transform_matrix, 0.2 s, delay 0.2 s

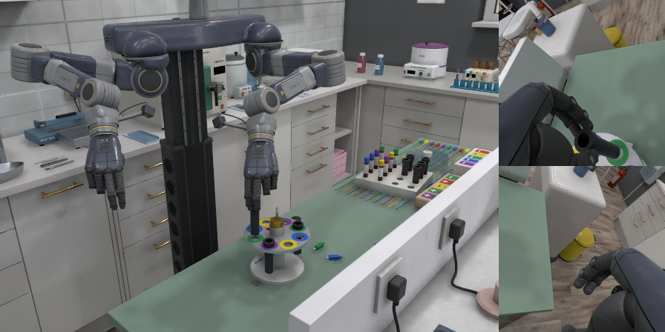R 379 -440 246, 0 0 -100, 92 -39 0, 45, tips 15 17 124, 24 77 125, 7 77 126, -10 40 66, -21 39 60. L 525 -172 207, 0 0 -100, -76 64 0, 20, tips 15 -29 124, 23 -63 125, 6 -64 126, -10 -43 56, -22 -41 51. Base. Camera 1278 -729 677, -75 54 -38, 59 80 -2
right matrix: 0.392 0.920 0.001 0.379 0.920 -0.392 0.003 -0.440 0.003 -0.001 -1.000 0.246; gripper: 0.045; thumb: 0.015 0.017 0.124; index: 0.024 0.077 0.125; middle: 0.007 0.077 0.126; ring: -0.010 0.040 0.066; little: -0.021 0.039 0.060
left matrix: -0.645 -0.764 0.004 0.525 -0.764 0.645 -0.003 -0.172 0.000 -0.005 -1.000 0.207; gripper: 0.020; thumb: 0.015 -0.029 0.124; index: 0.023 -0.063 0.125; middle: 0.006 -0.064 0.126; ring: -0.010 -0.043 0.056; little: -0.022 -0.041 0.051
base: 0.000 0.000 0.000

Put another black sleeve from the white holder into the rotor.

right matrix: 0.392 0.920 0.000 0.379 0.920 -0.392 0.002 -0.440 0.002 0.000 -1.000 0.245; gripper: 0.046
left matrix: -0.643 -0.766 0.004 0.525 -0.766 0.643 -0.002 -0.173 -0.001 -0.004 -1.000 0.184; gripper: 0.005; thumb: 0.017 -0.041 0.121; index: 0.023 -0.057 0.124; middle: 0.006 -0.057 0.123; little: -0.021 -0.041 0.051
